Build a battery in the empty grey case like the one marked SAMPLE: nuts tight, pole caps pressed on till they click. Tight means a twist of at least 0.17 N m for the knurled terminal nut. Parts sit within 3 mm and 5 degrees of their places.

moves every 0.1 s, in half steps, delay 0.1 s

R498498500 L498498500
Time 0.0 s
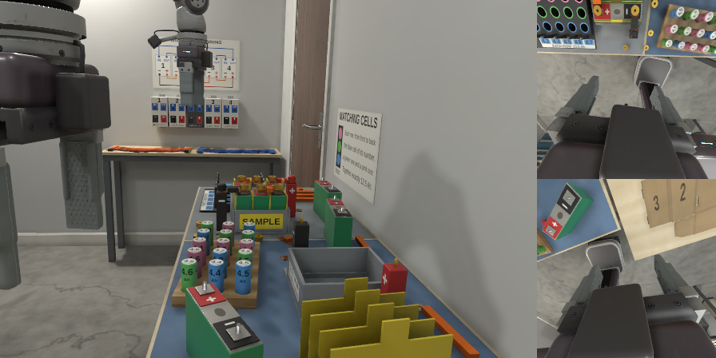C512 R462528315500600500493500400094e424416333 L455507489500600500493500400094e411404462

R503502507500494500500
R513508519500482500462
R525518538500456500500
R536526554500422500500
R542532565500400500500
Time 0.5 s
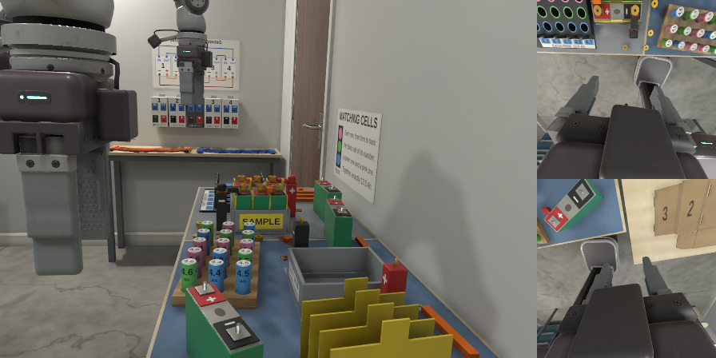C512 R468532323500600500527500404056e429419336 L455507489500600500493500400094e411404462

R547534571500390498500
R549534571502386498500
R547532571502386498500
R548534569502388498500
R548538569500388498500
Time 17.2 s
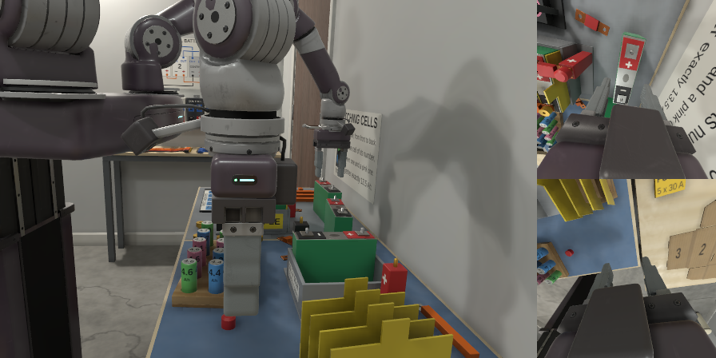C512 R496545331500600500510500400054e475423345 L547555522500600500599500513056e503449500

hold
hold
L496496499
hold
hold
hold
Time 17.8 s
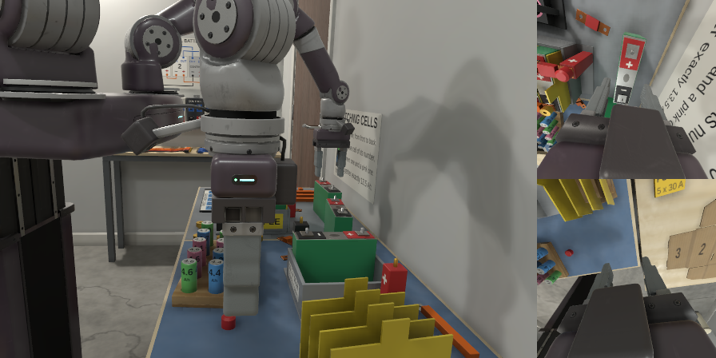C512 R496545331500600500510500400054e475423345 L547555522500600500599500513056e503449500

L498512502
L495530503
L495546503502502500500
L498554502
L498546500
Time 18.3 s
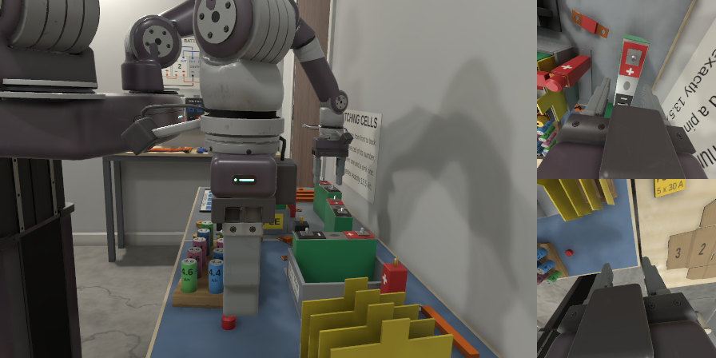C512 R496545331500600500510500400054e475423345 L546564522499600500599501513056e505456501

L498530500500500498500
L496512499
L496502499
L498498500
L498498500500500500460
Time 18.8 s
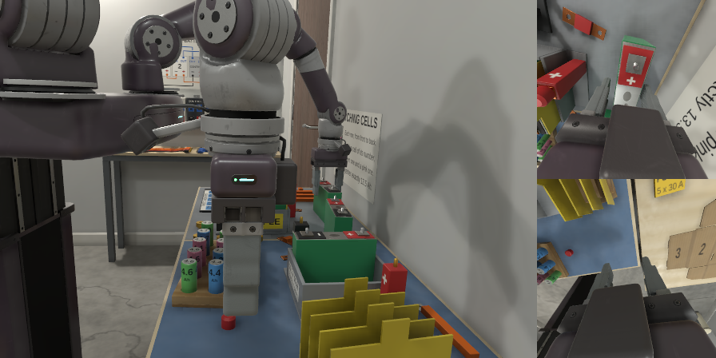C512 R496545331500600500510500400054e475423345 L546569522500600500599500513056e506459501

L500498500500500500460
L500498500500500500460
L498498500500500500490
L496498499500500498490
L496498499500500498490
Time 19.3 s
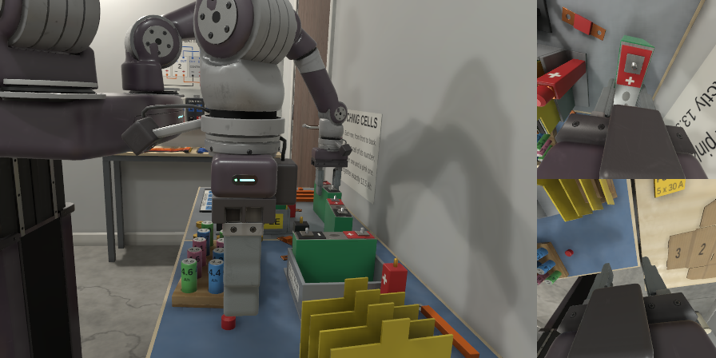C512 R496545331500600500510500400054e475423345 L546569522500600500599500512039e506459501

hold
L498498500
hold
L498498500500500500500
hold
hold
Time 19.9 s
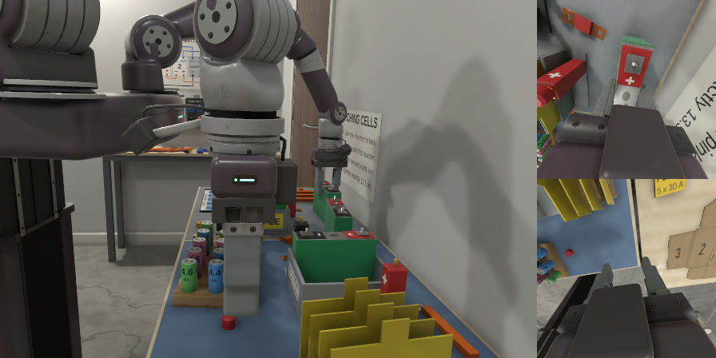C512 R496545331500600500510500400054e475423345 L546569522500600500599500513039e506459501

L498480500
L498460500
L502420502
L500386500
L502368498
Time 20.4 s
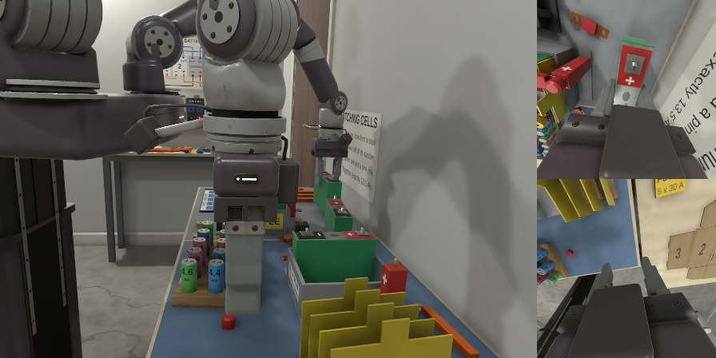C512 R496545331500600500510500400054e475423345 L546555523500600500599500513039e503448500

L501372494
L499388484
L499410465
L495440434
L493464405
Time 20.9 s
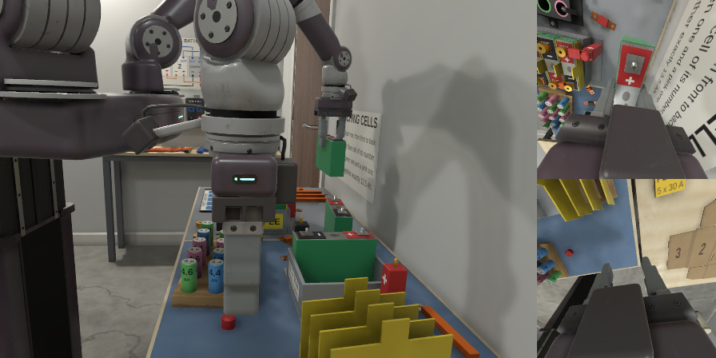C512 R496545331500600500510500400054e475423345 L546531515500600500599500513039e496430492

L490480386
L491486382500504500500
L489490382498520500500
L490490386498538500500
L489490383500548500500
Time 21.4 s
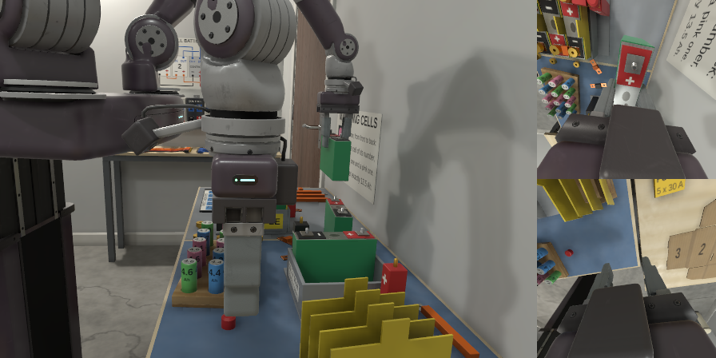C512 R496545331500600500510500400054e475423345 L543530484500600500600500498039e495424476

L490490380500554500500
L488492375500558500500
L490492378498558500500
L490490378498556500500
L490490380500556500500
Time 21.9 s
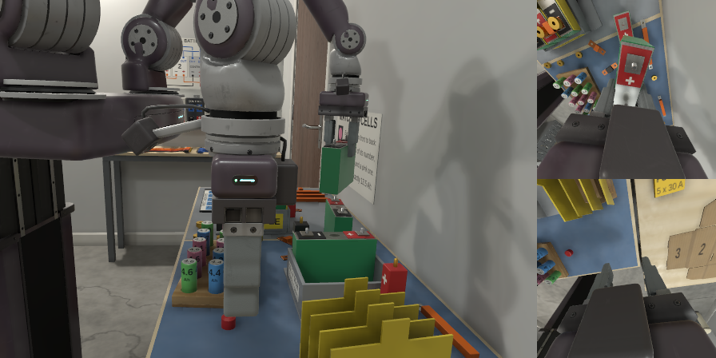C512 R496545331500600500510500400054e475423345 L541530451500600500586501448039e493423458

L490492380500558500500
L490492378498558500500
L492490380498556498500
L492492380498556498500
L490492380498558500500
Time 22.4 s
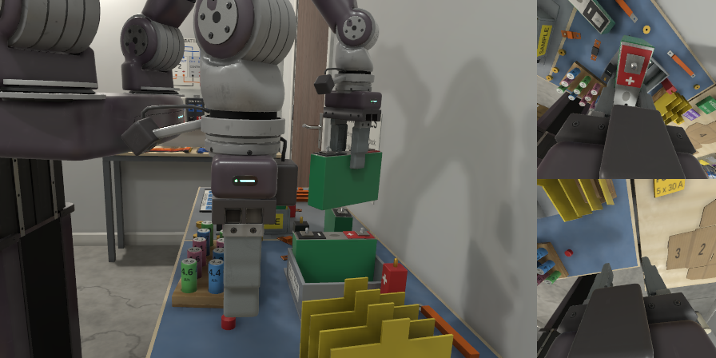C512 R496545331500600500510500400054e475423345 L538530419500600501547501412039e492426440

L490494386498554500500
L492504400498548498500
L493516423498538498500
L495520456498524500500
L497516483
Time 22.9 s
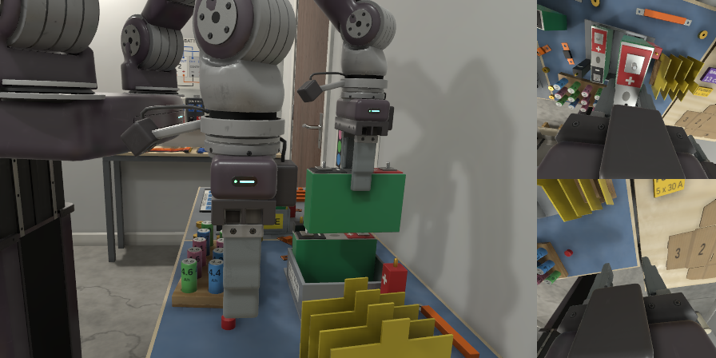C512 R496545330500600500510500400054e475423345 L536535395500600500510501401039e492435428

L499506496
hold
hold
hold
hold
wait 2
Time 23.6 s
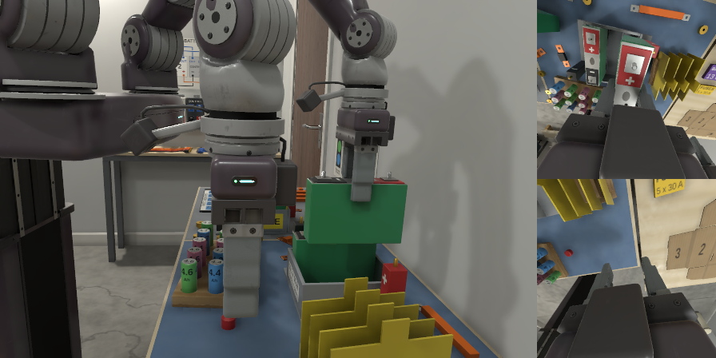C512 R496545331500600500510500400054e475423345 L536536395500600500510500400039e492436427

hold
L497492504
L497492505
hold
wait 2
L497506504500502498500
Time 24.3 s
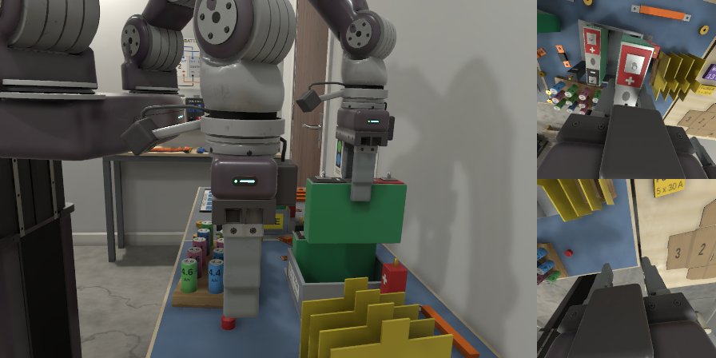C512 R496545331500600500510500400054e475423345 L536536395500600500510500400039e492436427

L497522505501502496500
L494536507501500496500
L495542505501500494500
L495536503
L496524501
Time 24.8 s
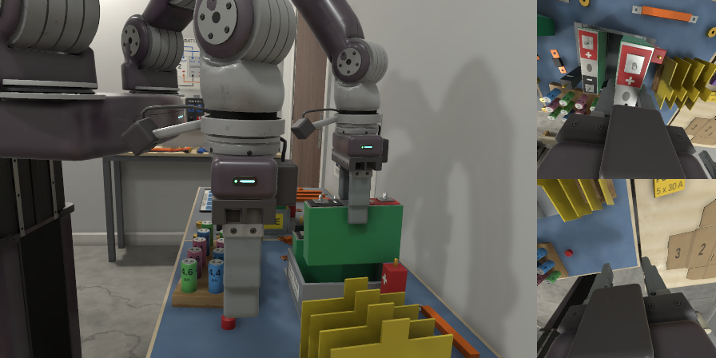C512 R496545331500600500510500400054e475423345 L536548396504600501509501400039e494442425

L496516501
L495510503
L493504503
L494498501
L496498501
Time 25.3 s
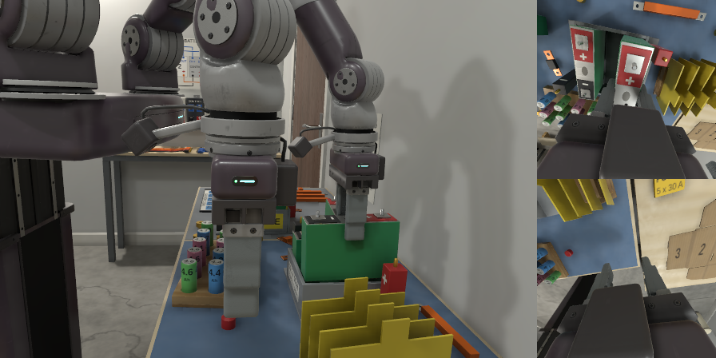C512 R496545331500600500510500400054e475423345 L535552396504600501509501400039e495445424

L498500502500500502500
L500498502
hold
hold
hold
L500502502500500502500
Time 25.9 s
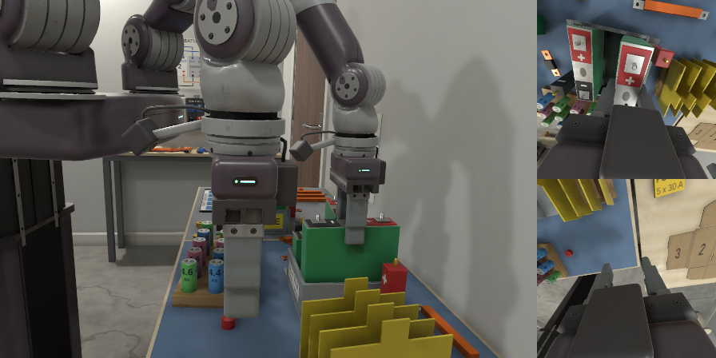C512 R496545331500600500510500400054e475423345 L536554396503600501509501400039e495446424

L502514502499500504500
L502526502
L500532502500500502500
L498534502
L497530504
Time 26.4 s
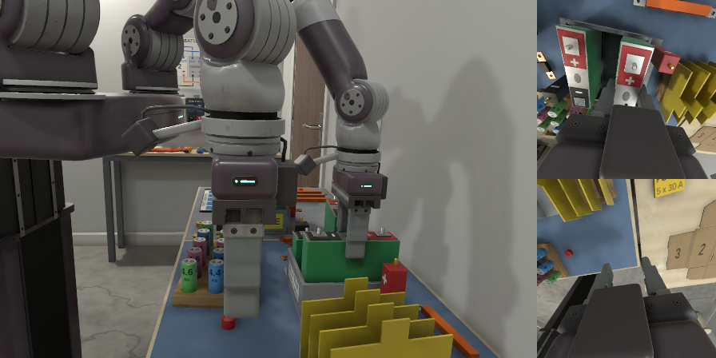C512 R496545331500600500510500400054e475423345 L536562395500600501509501400039e498455423

L497520504
L497510505
L497500505
L497494504500500500500
hold
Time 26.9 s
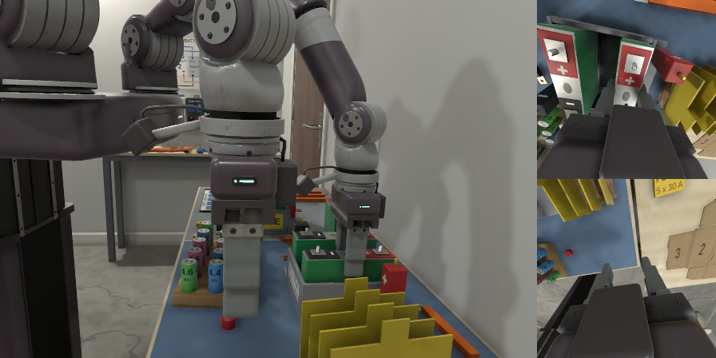C512 R496545331500600500510500400054e475423345 L536567395500600500509500400039e499458422

hold
L497500504500500500515
hold
hold
hold
L498500502
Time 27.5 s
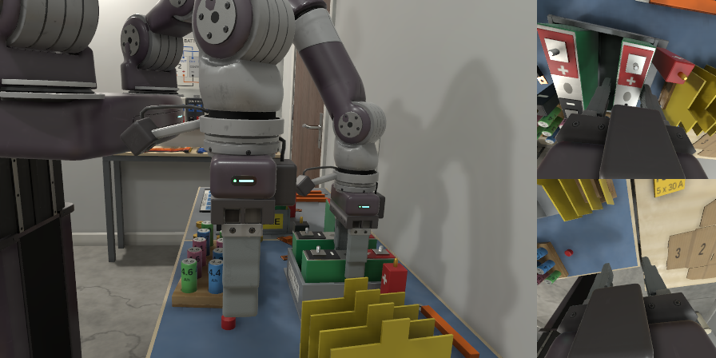C512 R496545331500600500510500400054e475423345 L536567396500600500509500400054e499458422

hold
hold
hold
L497478504
L497456504500500500503
L499432506
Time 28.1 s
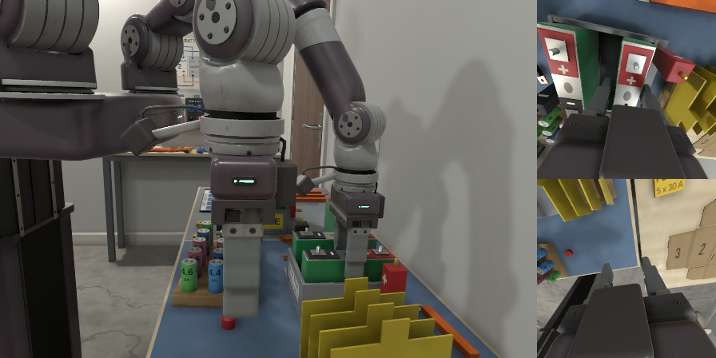C512 R496545331500600500510500400054e475423345 L536564396500600500509500400054e498454423

L499418514500504500500
L502426539500522500500
L505448566502544500500
L511472596502562500500
L513490619502574502500
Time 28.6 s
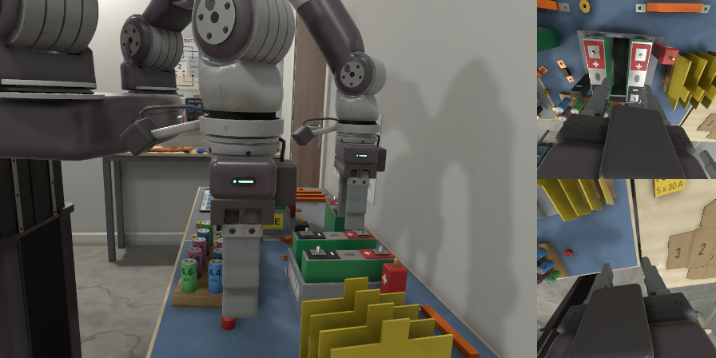C512 R496545331500600500510500400054e475423345 L537548406501600500486500401057e497439433

L513496629500580500500
L512498631500584500500
L512498631502584500500
L512500631502582498500
L511500629502580498500
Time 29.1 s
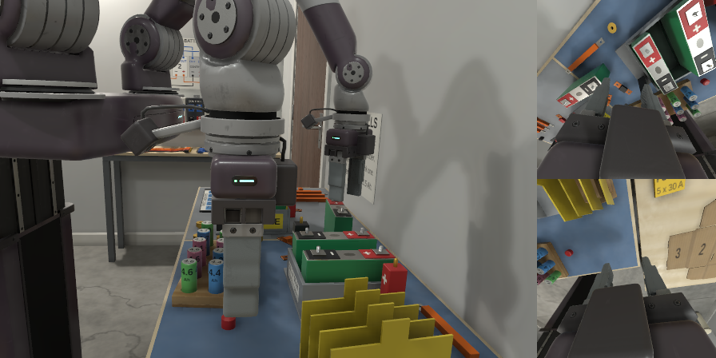C512 R496545331500600500510500400054e475423345 L542547440500600499422499437057e501435453

L511502627502580498500
L509516608502572500500
L506532581502558500500
L505536548502538498500
L502530521502518498500
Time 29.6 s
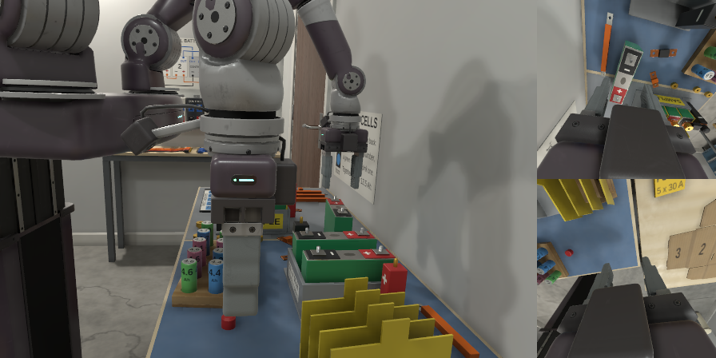C512 R496545331500600500510500400054e475423345 L545552468500600499400499496057e505439468

L499516506502506498500
R498498500
hold
hold
hold
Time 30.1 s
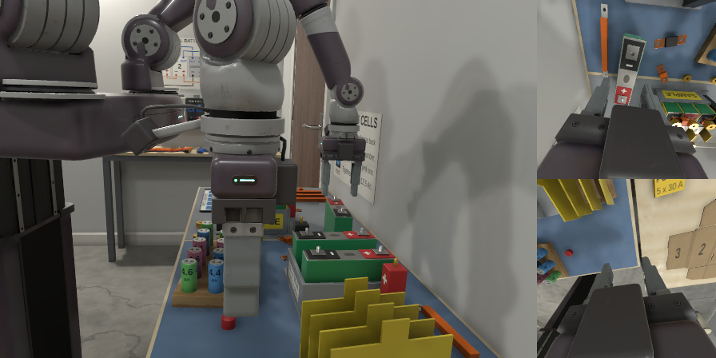C512 R496545331500600500510500400054e475423345 L545555469500600500400500501057e505441468

hold
hold
L498500498
hold
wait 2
L498508502
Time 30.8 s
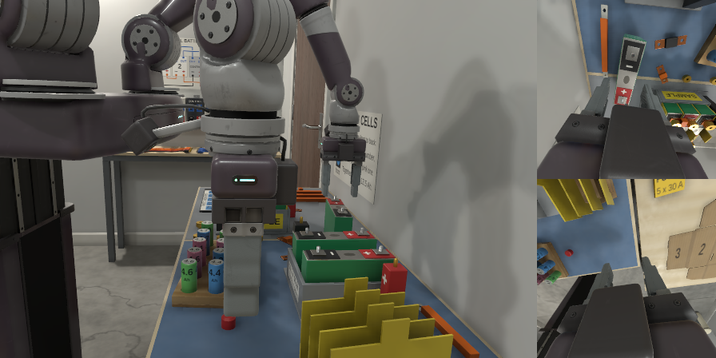C512 R496545331500600500510500400054e475423345 L545555468500600500400500501057e505441468

Re500500500 L498518502e514512501
L498530500
L498538500500502500500
L498532500
L498518500
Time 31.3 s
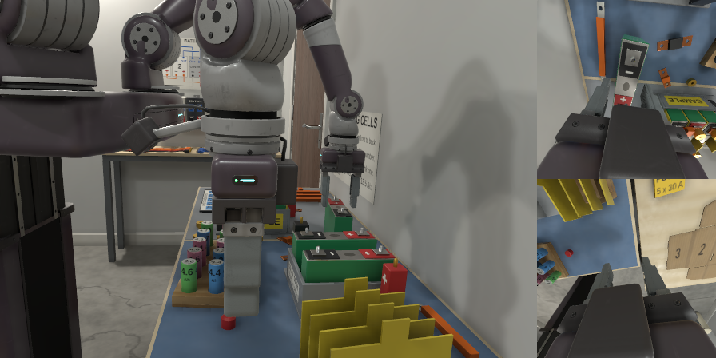C512 R496545331500600500510500400054e475423345 L545563468500600500400500502057e509447468

L498508502
L498500502
hold
L498498500500500500460
L498498500500500500460
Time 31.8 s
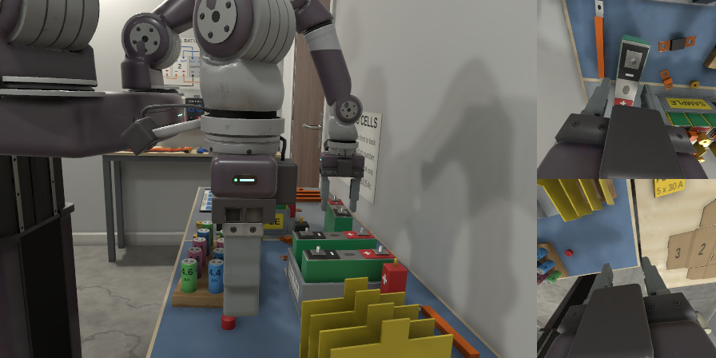C512 R496545331500600500510500400054e475423345 L545564468500600500400500502043e509448468

L498498502500500500460
L498498502500500500490
L498498502500500500490
L498498502500500500490
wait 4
L498480500
L500458500
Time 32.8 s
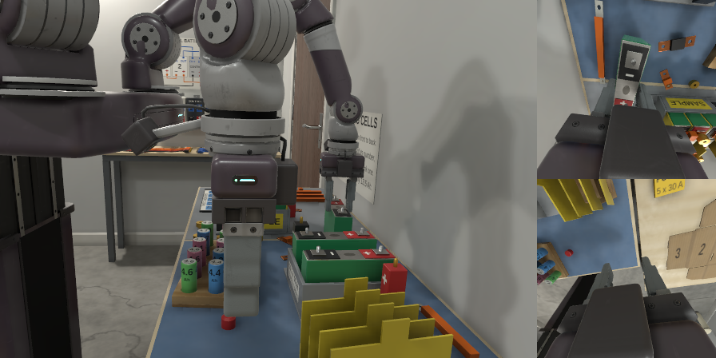C512 R496545331500600500510500400054e475423345 L544564468499600500400499502039e509447468

L504420501
L500384500
L500368500
L500374498500498498500
L498398487500492498500
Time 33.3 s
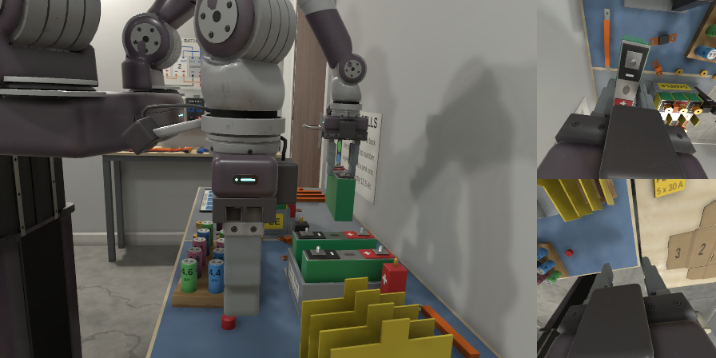C512 R496545331500600500510500400054e475423345 L545537468499600500400499501039e499428467

L498420469498482498500
L494444440498456498500
L488462410500430500500
L481478390500416500500
L481488382498410500500
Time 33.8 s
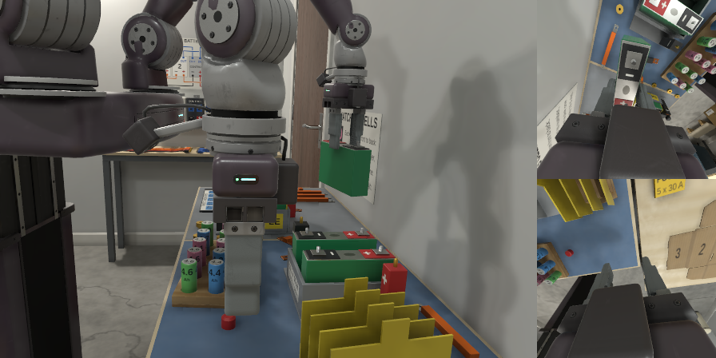C512 R496545331500600500510500400054e475423345 L542525450500600501412500453039e492421457

L480492378498408500500
L480492378498408500500
L479492380498408500500
L480494386498410500500
L483504403498422500500
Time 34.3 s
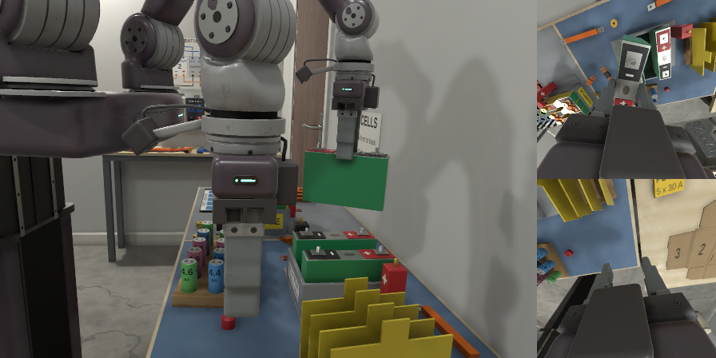C512 R496545331500600500510500400054e475423345 L537526417500600501479500402039e490423441

L486516426498440500500
L492520458498466500500
L497518483500486498500
L498506498
L498496502
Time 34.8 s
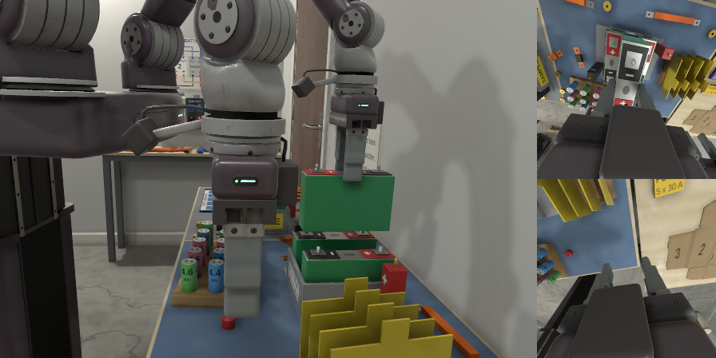C512 R496545331500600500510500400054e475423345 L535532406500600501510501400039e491429433

L498490502498500500500
hold
hold
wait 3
L497490504
hold
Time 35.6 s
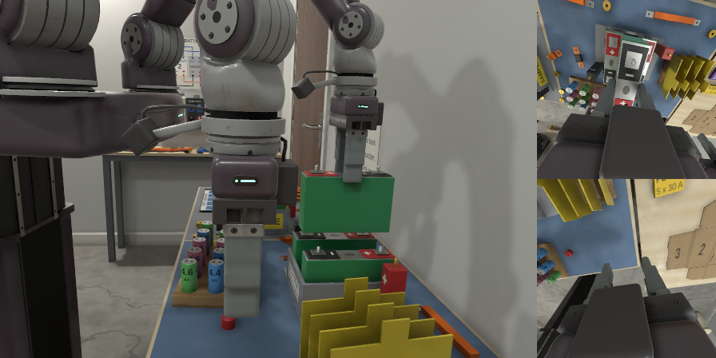C512 R496545331500600500510500400054e475423345 L535532406500600500510500400039e491429434

hold
hold
L497508504
L497524504500502498500
L495538503501502496500
L493542503501500494500
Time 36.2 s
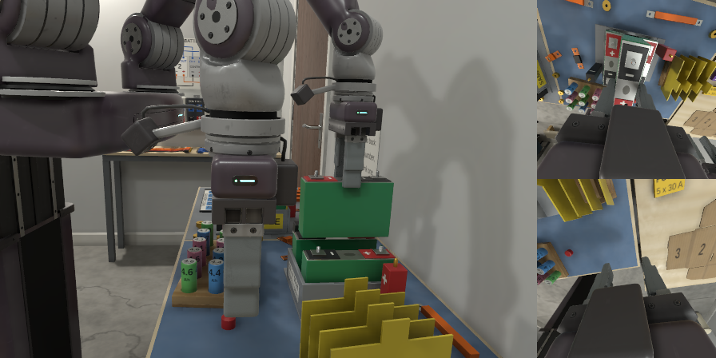C512 R496545331500600500510500400054e475423345 L535536406501600500509500400039e492432432

L493536503
L493524503
L496516501
L497512504
L495506503
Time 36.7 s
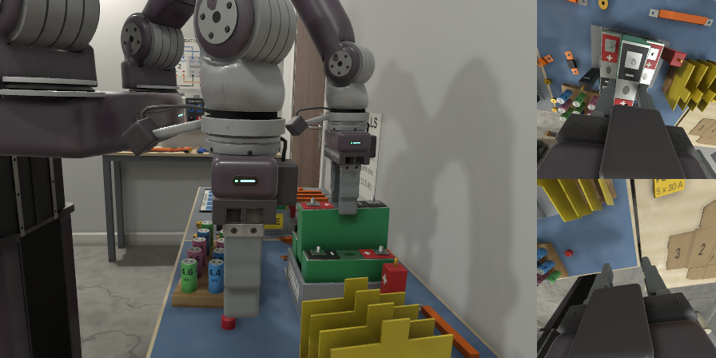C512 R496545331500600500510500400054e475423345 L535547406503600501509500400039e494437430

L494498501
L496498501
L497500504500500502500
L497500504
hold
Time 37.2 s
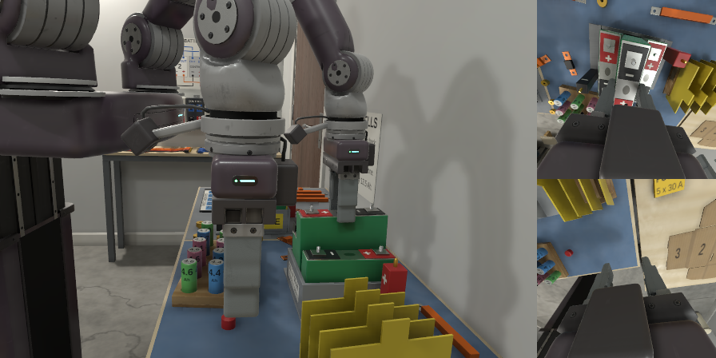C512 R496545331500600500510500400054e475423345 L534549406502600501509500400039e495439430

L498492502
hold
hold
hold
L500502502499500504500
L502514502499500506500
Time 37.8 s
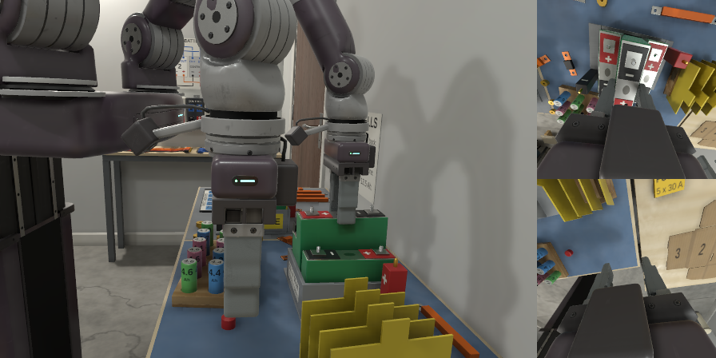C512 R496545331500600500510500400054e475423345 L534550406502600501509500400039e496440430

L501528504
L499536504
L498532502
L496520501
L498504502
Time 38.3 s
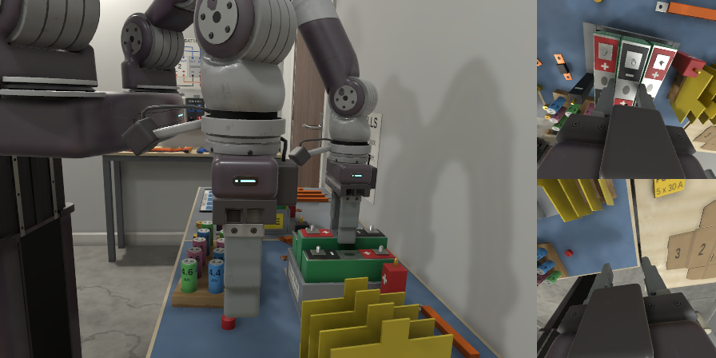C512 R496545331500600500510500400054e475423345 L535560406500600500509500400039e499448429

hold
hold
hold
L498492502500500500509
hold
L498498502500500500510
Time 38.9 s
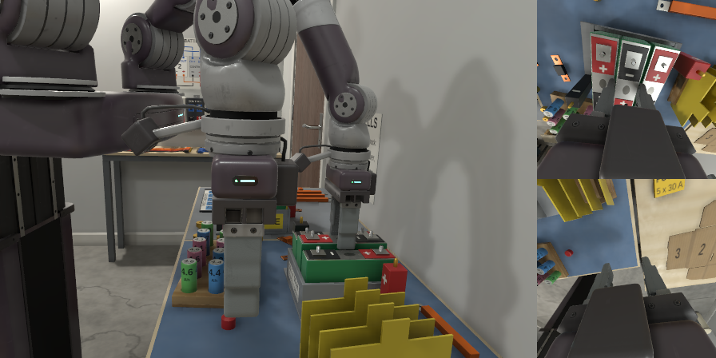C512 R496545331500600500510500400054e475423345 L535561406499600500509500400039e499448429

L495500503500500500508
hold
hold
hold
hold
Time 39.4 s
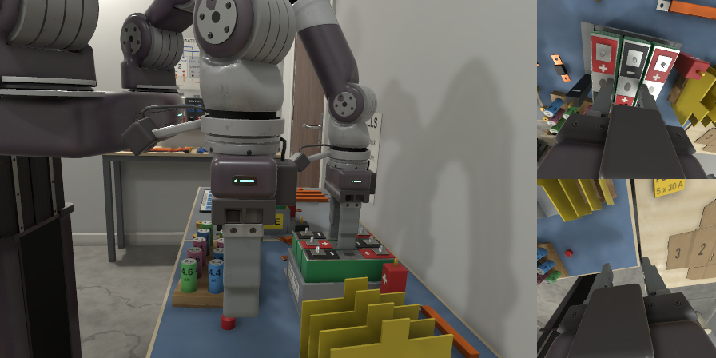C512 R496545331500600500510500400054e475423345 L535560406500600500509500400046e499448429

R515498507 L497480504
R538500514500498500466 L497462505
R573502523500494500500 L492444521
R600504528498490500500 L488438540
R614506533498488500500 L478452571
